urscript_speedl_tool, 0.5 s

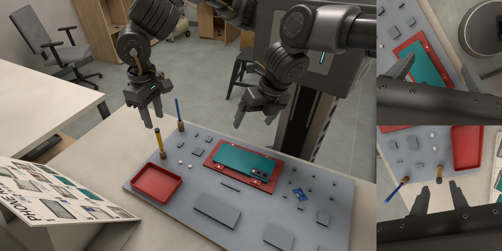R -135 375 475, 0 100 0, -49 0 -87, 40. L 147 433 494, -23 96 16, 95 18 24, 94. Camera 552, -7 65 76, 99 10 0

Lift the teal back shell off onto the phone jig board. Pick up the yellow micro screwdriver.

speedl(in_tool([0.000, 0.000, 0.001, 0.00, 0.00, 0.00]), a=5) # right
rq_move(162) # right
speedl(in_tool([-0.118, -0.067, 0.034, 0.14, 0.31, -1.23]), a=5) # left
rq_move(37) # left
